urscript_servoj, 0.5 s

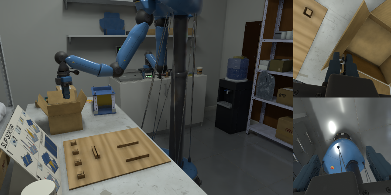R joints 52 -9 121 0 -112 0, 260 -442 188, 0 0 -100, -78 -62 0, 94. L joints 42 26 86 0 -112 21, 453 550 240, 0 0 -100, 89 -46 0, 13. Torso joints 774. Base. Camera -352 1504 573, 30 -91 -28, -95 -31 0
servoj([0.8994, -0.1536, 2.1147, -0.0018, -1.9595, -0.0008]) # right
rq_move(0) # right
servoj([0.7301, 0.4558, 1.4996, -0.0012, -1.9579, 0.3661]) # left
rq_move(220) # left
set_torso([0.774])
set_base([0.000, 0.000, 0.0000])

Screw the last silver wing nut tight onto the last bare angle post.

servoj([0.9004, -0.1535, 2.1146, -0.0011, -1.9596, -0.0016]) # right
servoj([0.4519, 0.4710, 1.4764, -0.0002, -1.9464, 0.8234]) # left
rq_move(255) # left
set_base([0.000, 0.000, 0.0001])
